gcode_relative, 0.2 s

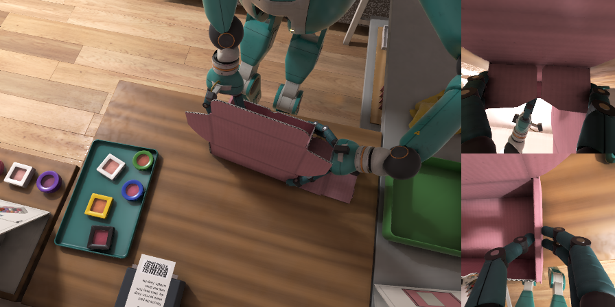R 455 24 60, 30 11 -95, 11 -99 -8, 9, tips 0 -14 145, 12 13 146, -12 13 146. L 448 239 34, 6 -83 -55, 100 8 0, 126, tips 0 83 140, 12 -80 143, -12 -82 140. Base. Camera 822 241 817, -34 -19 -92, -46 89 -1

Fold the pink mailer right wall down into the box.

T1 G91 G1 X0.3 Y0.3 Z-0.2 A-0.6 B-0.3 C0.0 S0.0
T1 M100 (thumb) 0.0 15.8 -9.0
T1 M100 (index) 0.0 -11.1 -4.6
T1 M100 (middle) 0.0 -11.0 -5.0
